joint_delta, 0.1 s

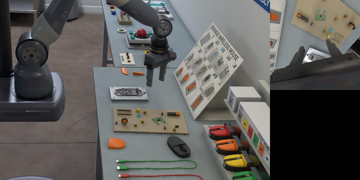R joints 1 37 85 0 58 48, 524 -11 940, 0 0 -100, -75 -66 0, 66. Torso joints 503. Base. Camera 176 -1511 1697, 16 87 -46, 99 -14 8

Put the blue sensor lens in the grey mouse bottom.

R552524427500549588500 B500500500
